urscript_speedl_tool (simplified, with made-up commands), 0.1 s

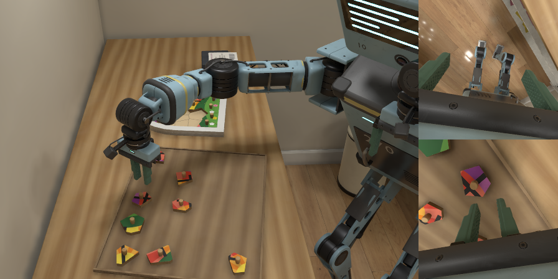R -191 851 966, 1 100 0, -82 0 57, 27. L 395 626 751, 0 100 0, -66 0 75, 110. Base. Camera 915, 0 60 80, 100 1 0

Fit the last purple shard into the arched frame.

right: speedl(in_tool([0.080, -0.041, 0.029, 0.00, 0.00, 0.00]), a=5)
right: rq_move(193)
left: speedl(in_tool([0.000, 0.000, 0.000, 0.00, 0.00, 0.00]), a=5)
left: rq_move(0)
set_base([0.000, 0.000, 0.00])
